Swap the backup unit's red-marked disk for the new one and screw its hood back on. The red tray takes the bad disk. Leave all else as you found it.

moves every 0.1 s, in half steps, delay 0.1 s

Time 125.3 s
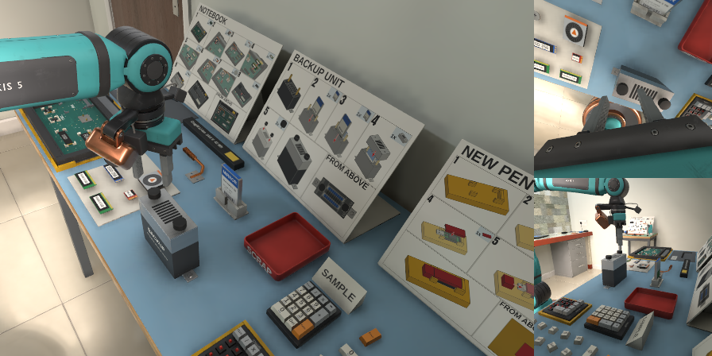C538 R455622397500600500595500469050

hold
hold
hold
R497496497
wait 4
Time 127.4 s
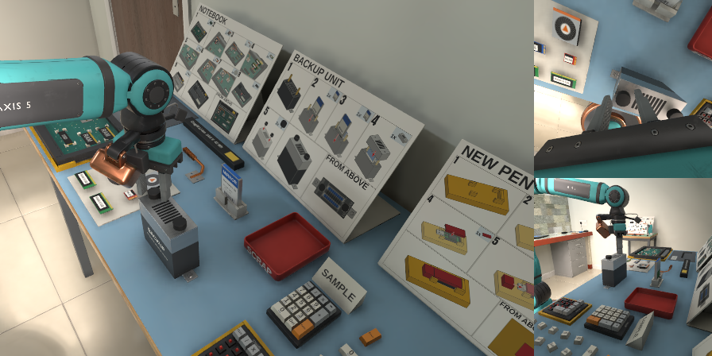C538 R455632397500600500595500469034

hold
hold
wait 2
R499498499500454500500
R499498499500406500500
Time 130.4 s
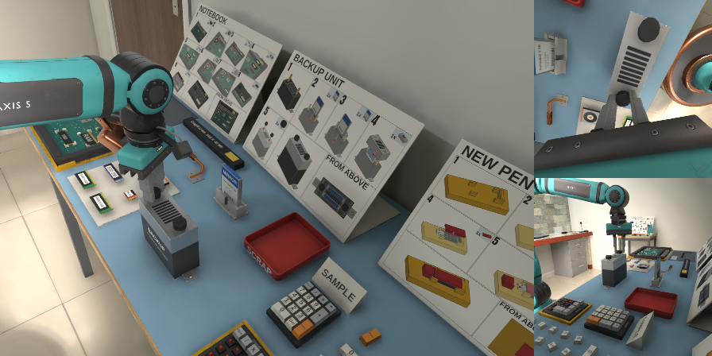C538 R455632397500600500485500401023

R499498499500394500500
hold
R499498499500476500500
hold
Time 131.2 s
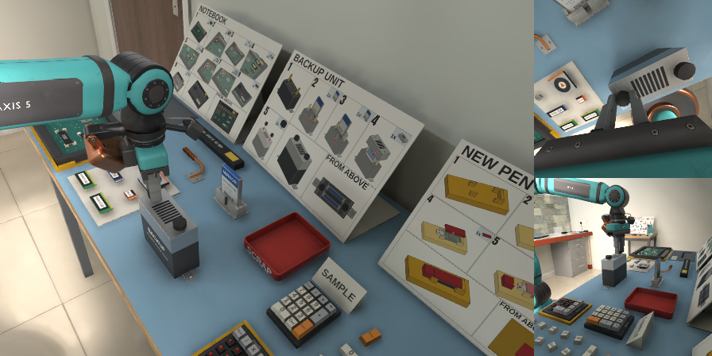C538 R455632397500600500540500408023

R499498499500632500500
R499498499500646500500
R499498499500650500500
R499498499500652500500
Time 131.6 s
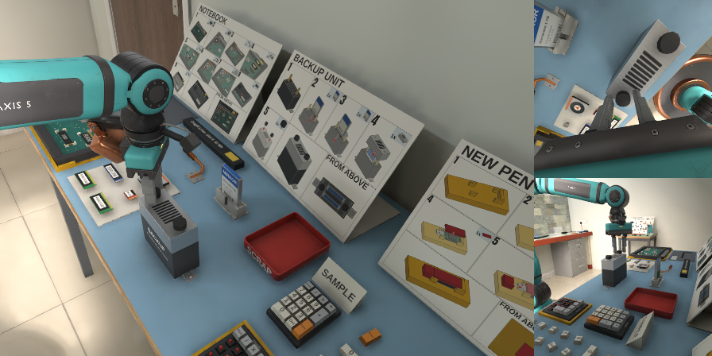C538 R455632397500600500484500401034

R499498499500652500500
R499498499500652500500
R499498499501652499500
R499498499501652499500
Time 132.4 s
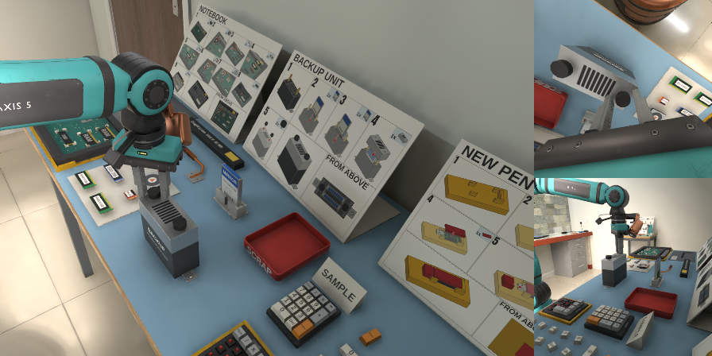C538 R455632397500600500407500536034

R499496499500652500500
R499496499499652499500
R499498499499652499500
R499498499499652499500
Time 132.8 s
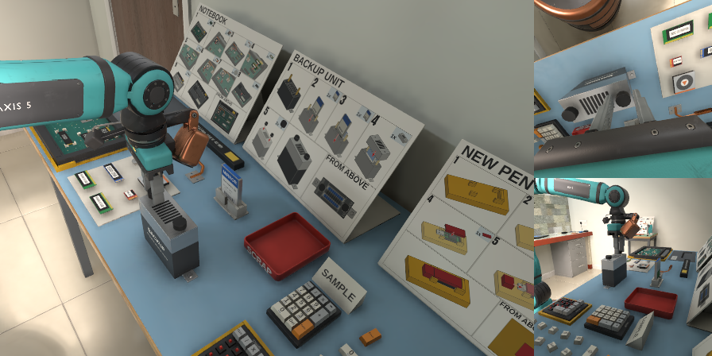C538 R455632397500600500465500594034

R499498499500652500500
R499498499500652500500
R499498499500652500500
R497498500500652500500
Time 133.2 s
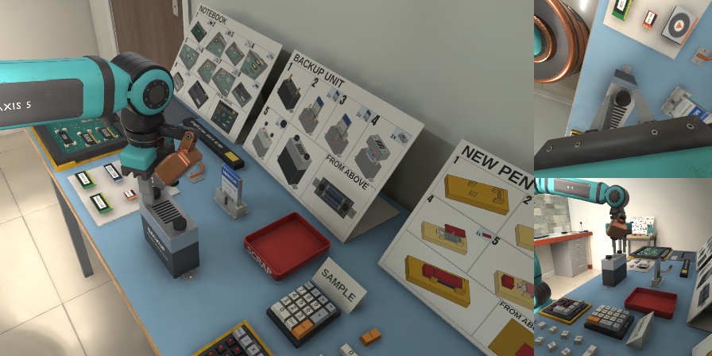C538 R455632397500600500536500593034

R497498500500652500500
R499498499500652500500
R499498499500652500500
R499498499500644500500
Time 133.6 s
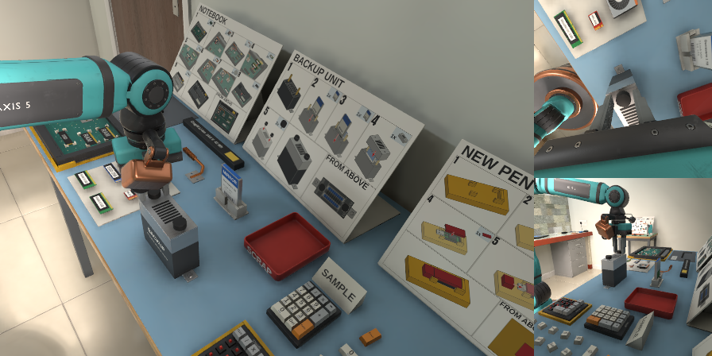C538 R455632397500600500594500535034

R499496499500604500500
R499498499500560500500
hold
R499498499500508500466
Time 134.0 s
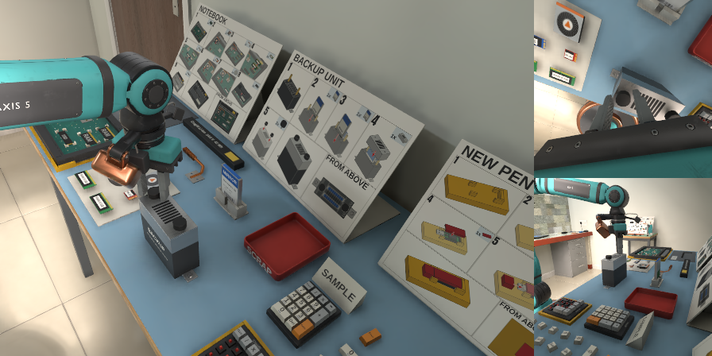C538 R455632397500600500596500470034

hold
hold
hold
R499496499500492500500
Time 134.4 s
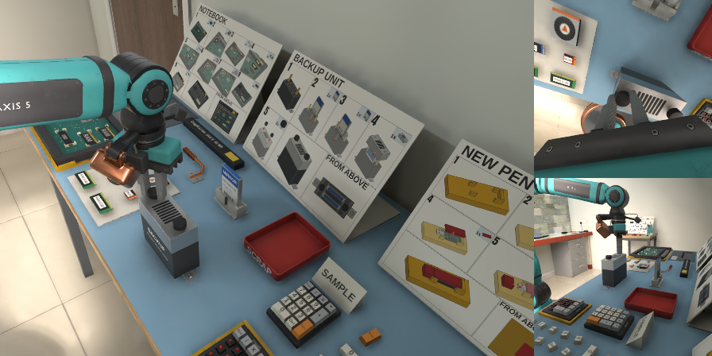C538 R455632397500600500595500469023

R499496499500452500500
R499496499500408500500
R499496499500372500500
R499496499500356500500
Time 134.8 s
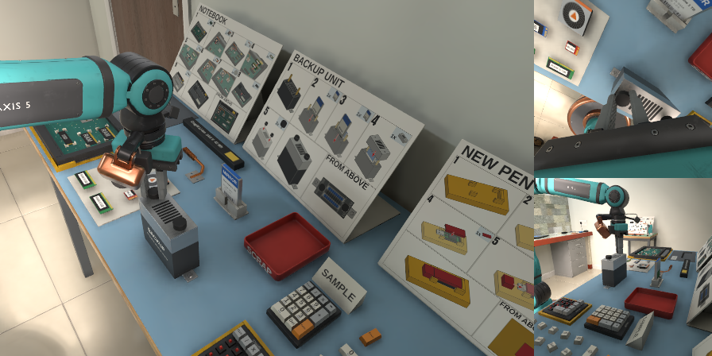C538 R455632397500600500600500506023

R499496499500350500500
R497498500500348500500
R497498500500348500500
R497498500500348500500
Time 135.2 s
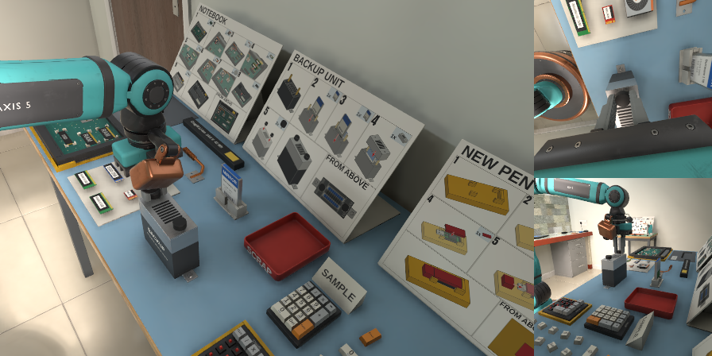C538 R455632397500600500563500578023

R497498500500348500500
R499498499500348500500
R497498497500348500500
R497498497500348500500
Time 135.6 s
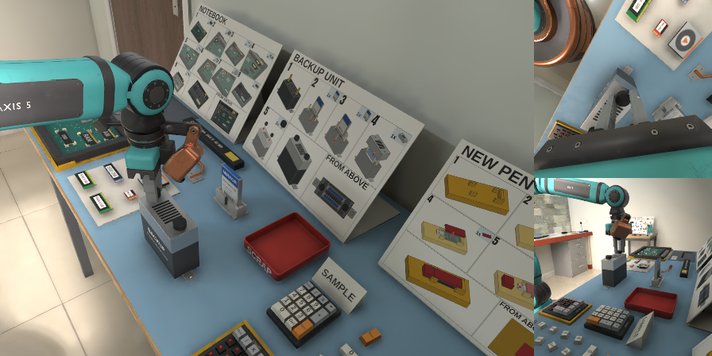C538 R455632397500600500484500599023

R497498497500348500500
R497498497500348500500
R497498497499348499500
R497498497499348499500
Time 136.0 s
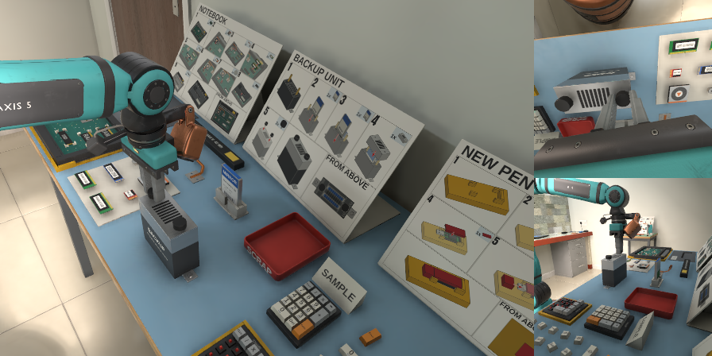C538 R455632398500600500416500554023

R497498497499348499500
R497498497500348500500
R497498497500348500500
R497498497500348500500
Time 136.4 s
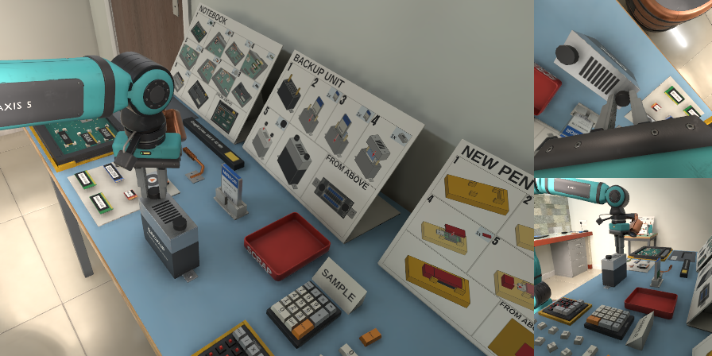C538 R455632398500600500403500474023

R499498499500348500500
R499498499500348500500
R499498499500348500500
R499498499500348500500
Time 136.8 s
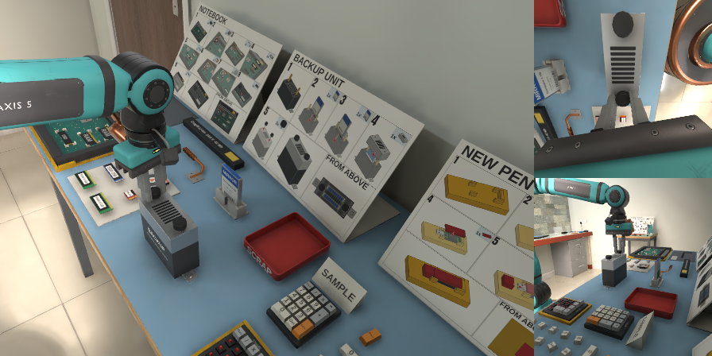C538 R455632398500600500446500416023

R499498499500348500500
R499498499500354500500
R499498499500394500500
R499498499500440500500
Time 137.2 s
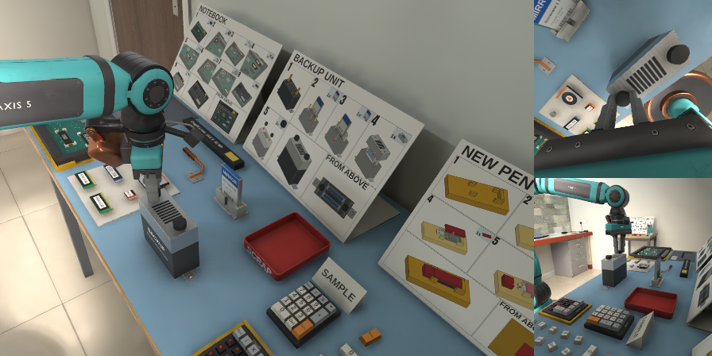C538 R455632397500600500524500403023

R499498499500476500500
hold
hold
hold
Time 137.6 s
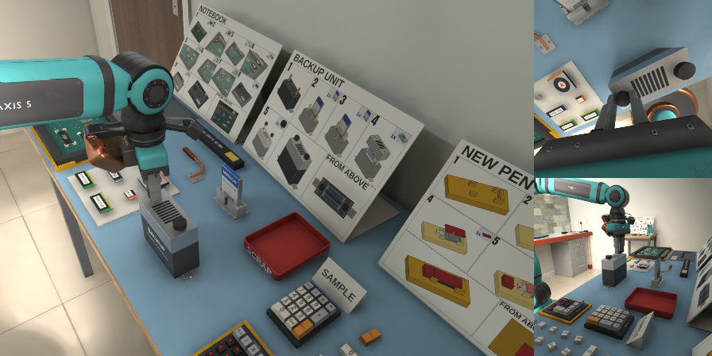C538 R455632397500600500541500409023

hold
R499498499500546500511
R499498499500594500500
R499498499500632500500
R499498499501646499500
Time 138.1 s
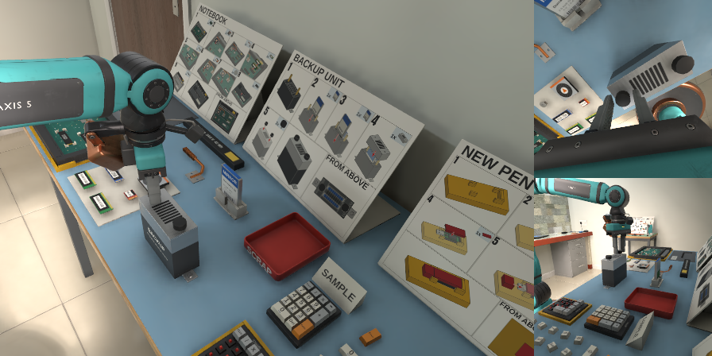C538 R455632397500600500514500401034

R499498499501650499500
R499498499501652499500
R499498499500652500500
R499498499500652500500
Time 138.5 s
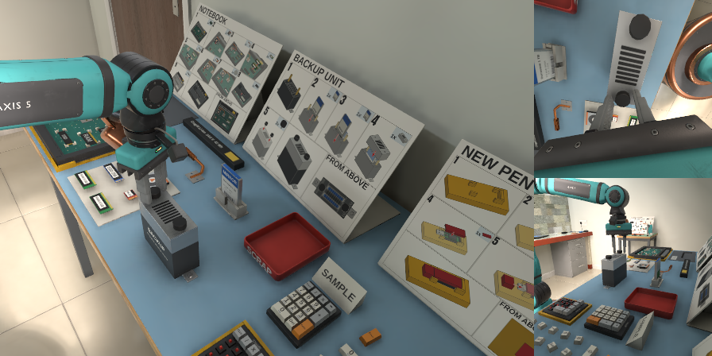C538 R455632397500600500445500416034

R499498499500652500500
R499498499500652500500
R499496499500652500500
R499498499501652499500
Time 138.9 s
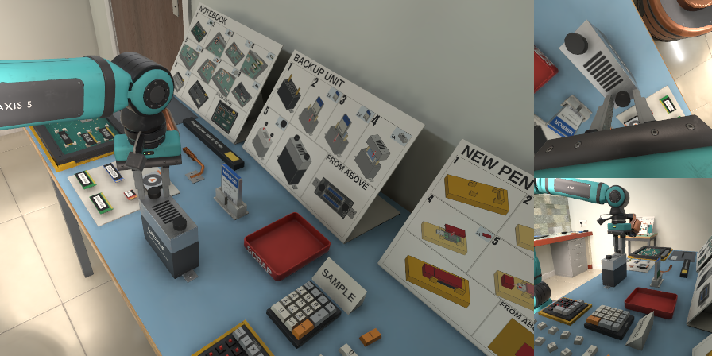C538 R455632397500600500401500485034

R499498499501652499500
R499498499499652499500
R499498499500652500500
R499498499500652500500
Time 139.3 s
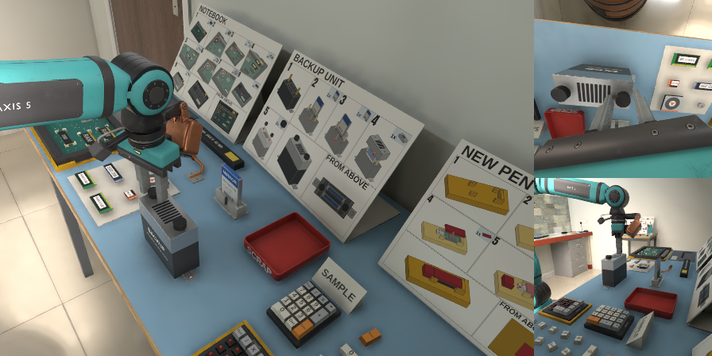C538 R455632397500600500423500563034

R499498499500652500500
R499496499500652500500
R499498499499652499500
R499498499499652499500
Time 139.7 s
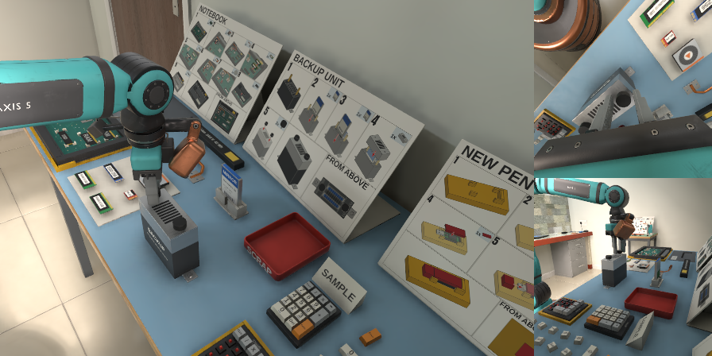C538 R455632397500600500506500600034

R499498499500652500500
R499498499500652500500
R499498499500652500500
R499498499500652500500
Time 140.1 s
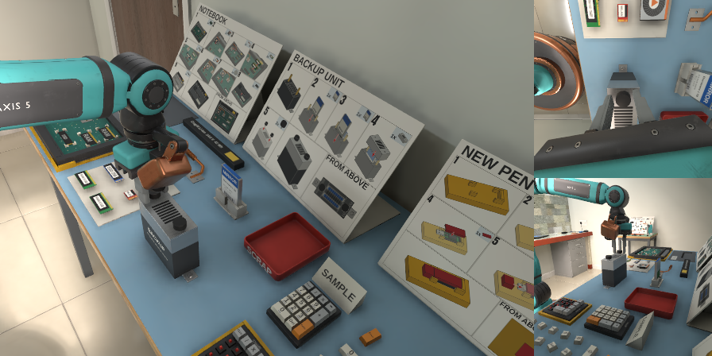C538 R455632397500600500578500562034

R497498500500652500500
R499496499500644500500
R499496499500604500500
R499498499500560500500
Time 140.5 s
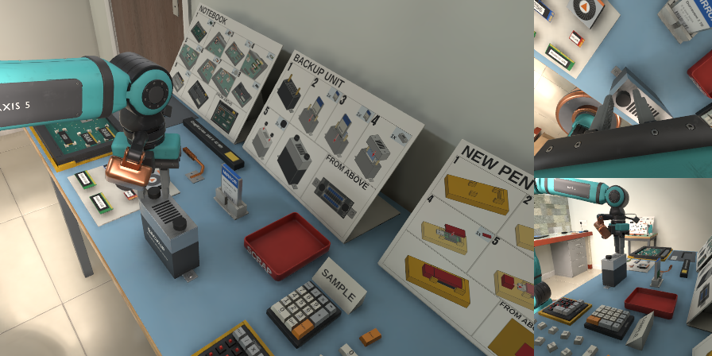C538 R455632397500600500599500486034

R499498499
R499498499500508500466
hold
hold
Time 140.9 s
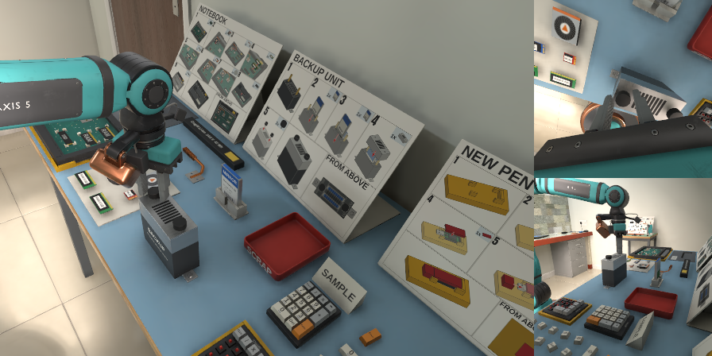C538 R455632397500600500595500469033

hold
R499498499500492500500
R499498499500452500500
R499498499500408500500
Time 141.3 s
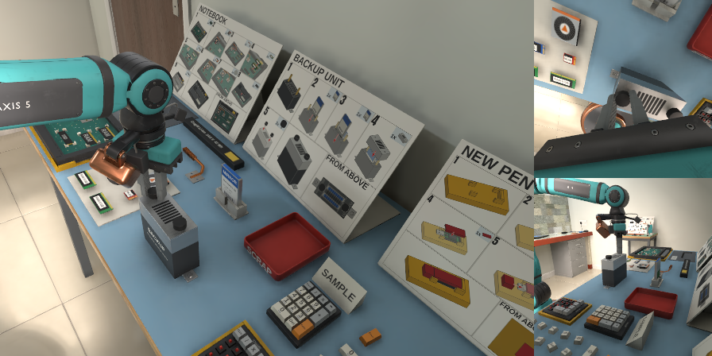C538 R455632397500600500596500471023

R499498499500372500500
R499498499500356500500
R497498500500350500500
R497498500500348500500
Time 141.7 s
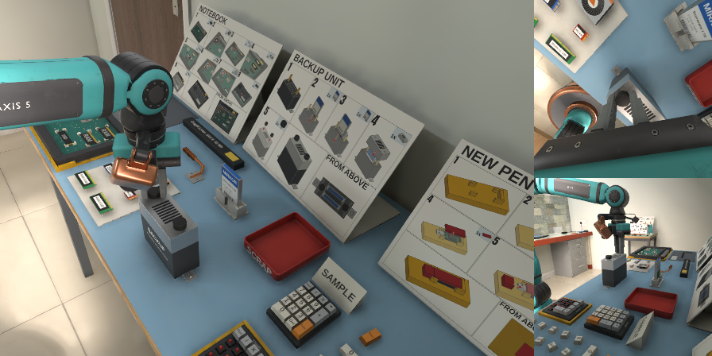C538 R455632397500600500593500536023

R497498500500348500500
R497498500500348500500
R497498500500348500500
R497498500500348500500
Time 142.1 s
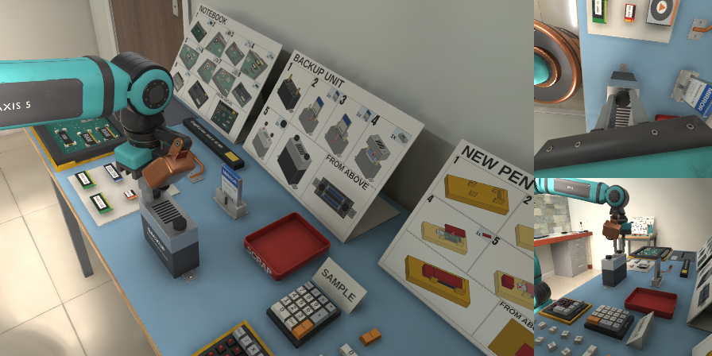C538 R455632397500600500536500593023

R497498497499348501500
R497498497500348500500
R497498497500348500500
R497498497500348500500
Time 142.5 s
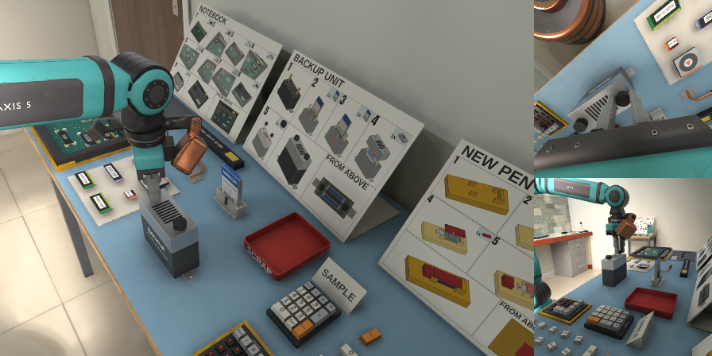C538 R455632398500600500454500589023

R497498497500348500500
R497498497499348499500
R497498497499348499500
R497498497499348499500
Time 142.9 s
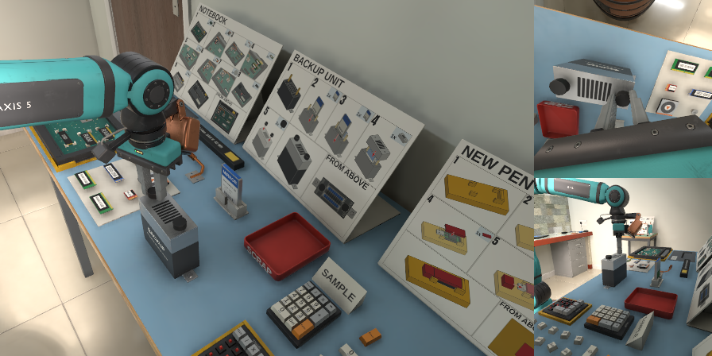C538 R455632398500600500407500536023

R497498497499348499500
R497498497500348500500
R497498497500348500500
R499498499500348500500
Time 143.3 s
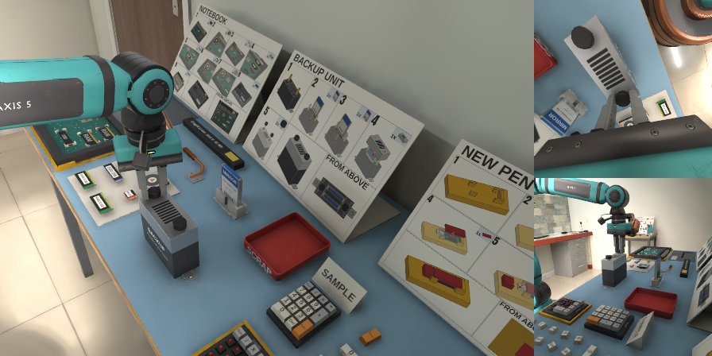C538 R455632398500600500416500445023

R499498499500348500500
R499498499500348500500
R499498499500348500500
R499498499500356500500
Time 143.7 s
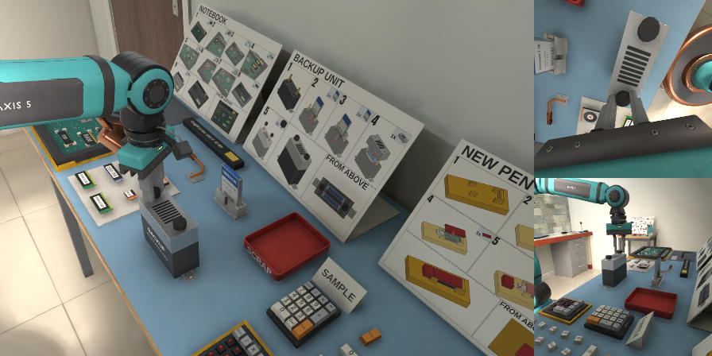C538 R455632397500600500484500401023

R499498499500394500500
hold
R499500499500476500500
hold
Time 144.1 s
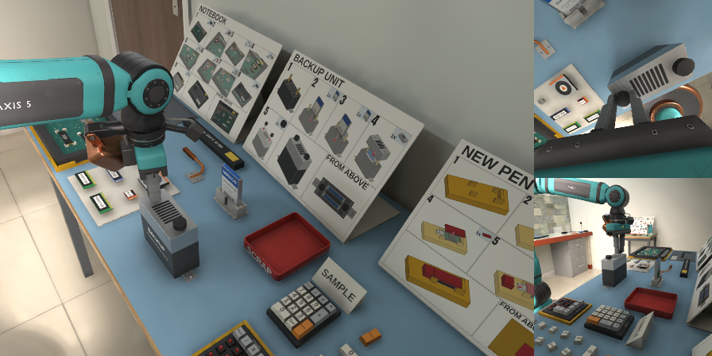C538 R455632397500600500539500408023

hold
hold
R499500499500546500511
R499500499500592500500
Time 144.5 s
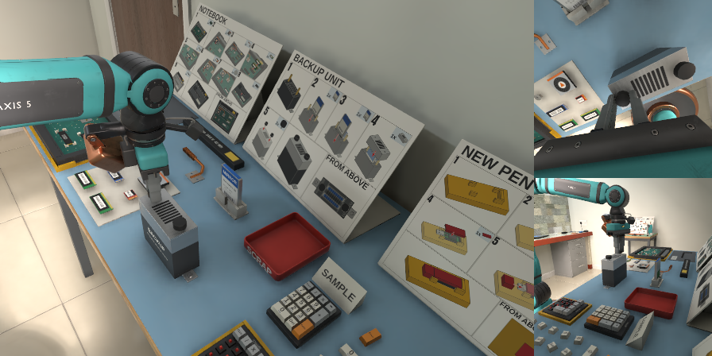C538 R455632397500600500541500409023

R499498499500632500500
R499496499501646499500
R499496499501650499500
R499498499500652500500
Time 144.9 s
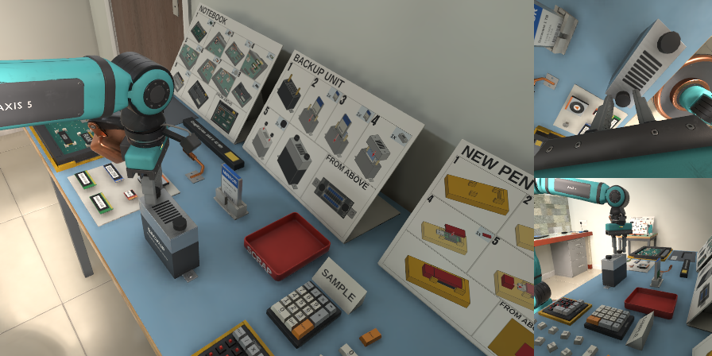C538 R455632397500600500474500403034

R499498499500652500500
R499498499500652500500
R499498499500652500500
R499498499501652499500
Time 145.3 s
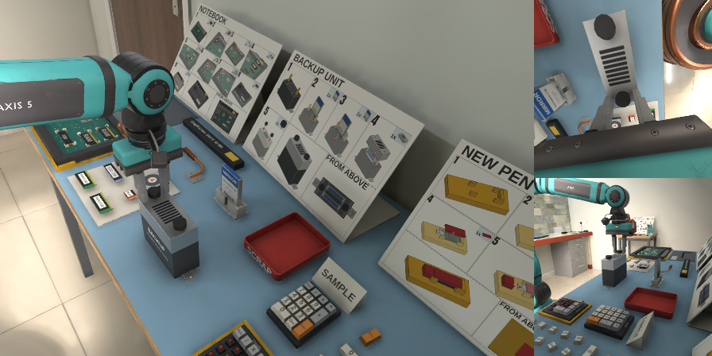C538 R455632397500600500416500446034

R499498499500652500500
R499498499500652500500
R499496499500652500500
R499498499499652499500
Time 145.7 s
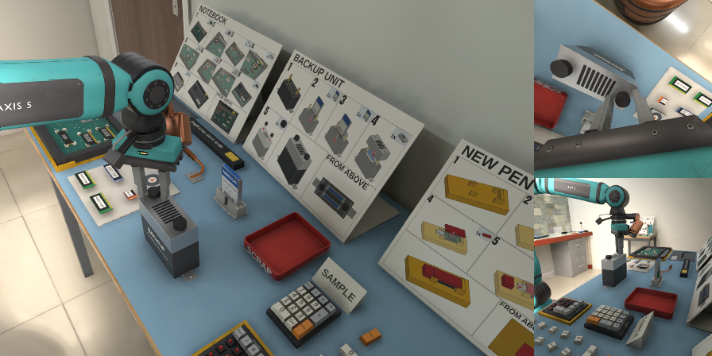C538 R455632397499600500403499526034

R499498499499652499500
R499498499499652499500
R499498499500652500500
R499498499500652500500
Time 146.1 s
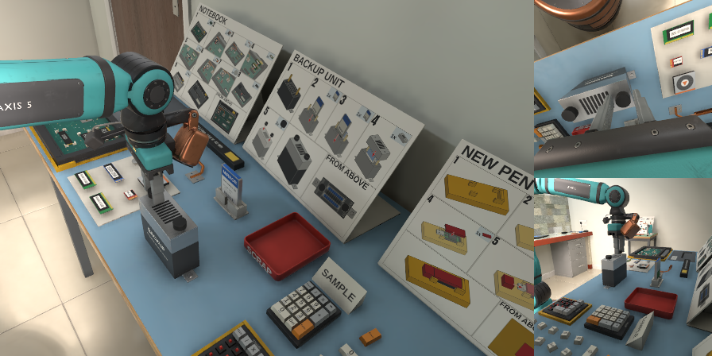C538 R455632397500600500464500593034

R499498499500652500500
R499498499499652499500
R499496499499652499500
R499496499500652500500
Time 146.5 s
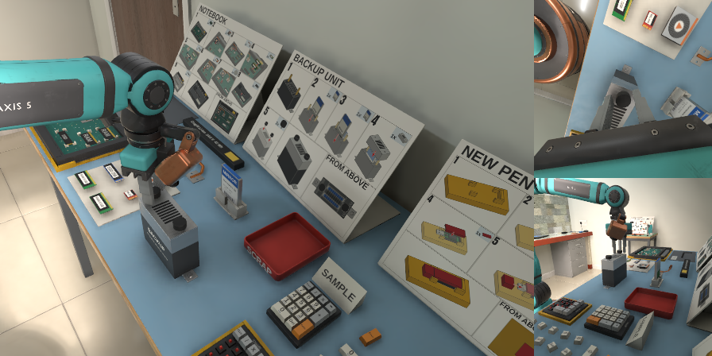C538 R455632397500600500546500589034

R499498499500652500500
R499498499500652500500
R499498499500652500500
R499498499500644500500
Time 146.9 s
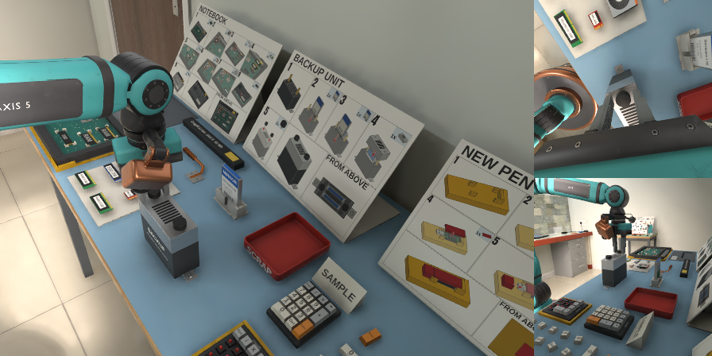C538 R455632397500600500597500525034

R499498499500606500500
hold
hold
R499498499500506500466
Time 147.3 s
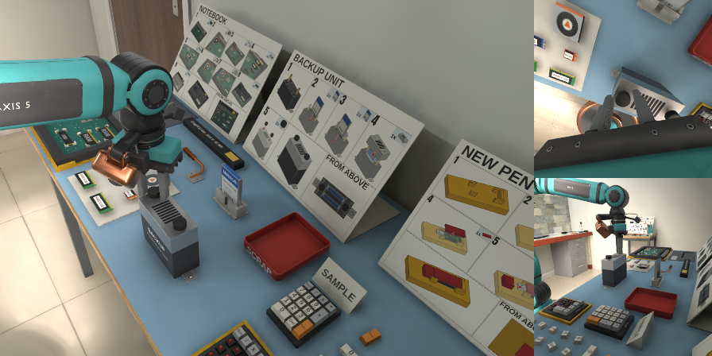C538 R455632397500600500596500470034

hold
hold
hold
R499498499500492500500
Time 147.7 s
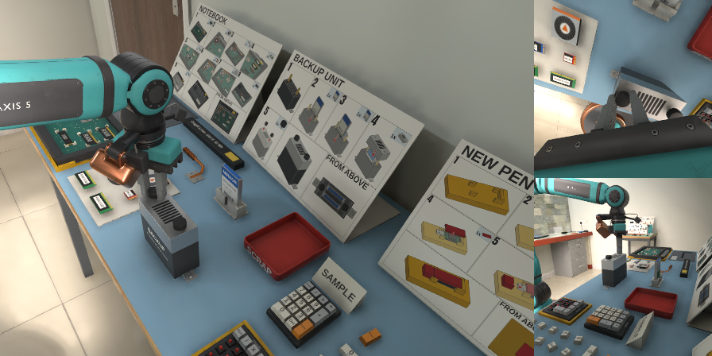C538 R455632397500600500595500469023

R499498499500454500500
R499498499500408500500
R499498499500372500500
R499498499500356500500
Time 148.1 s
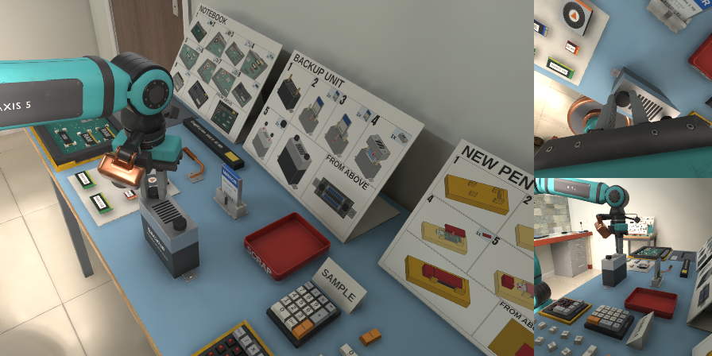C538 R455632397500600500600500507023

R497498500500350500500
R497498500500350500500
R497498500500348500500
R497498500500348500500
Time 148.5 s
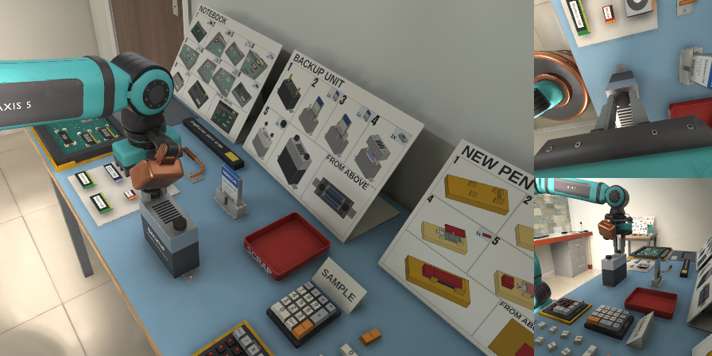C538 R455632397500600500563500578023

R497498500500348500500
R497498500500348500500
R497498497500348500500
R497498497500348500500
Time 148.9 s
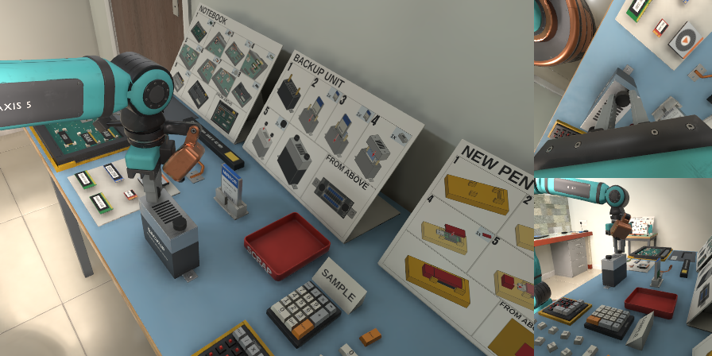C538 R455632398500600500484500599023

R497498497500348500500
R497498497500348500500
R497498497500348500500
R497498497500348500500
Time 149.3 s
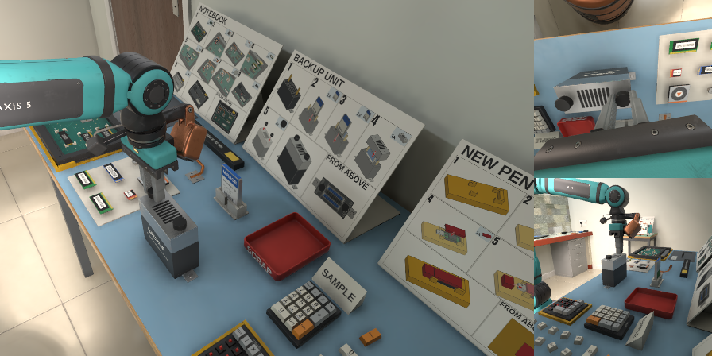C538 R455632398500600500416500554023

R497498497499348499500
R497498497499348499500
R497498497499348499500
R497498497499348499500
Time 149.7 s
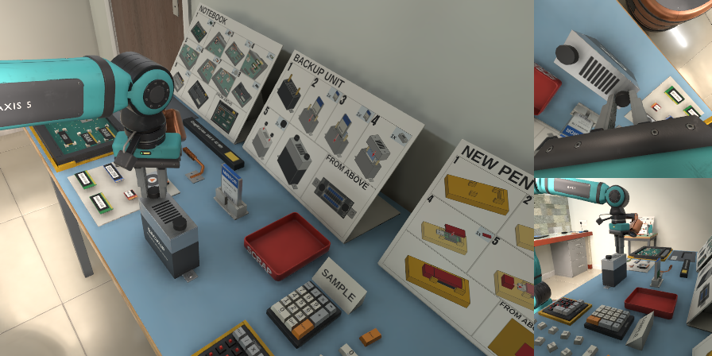C538 R455632398500600500401500484023

R497498497500348500500
R499498499500348500500
R500498497500348500500
R500498497500348500500
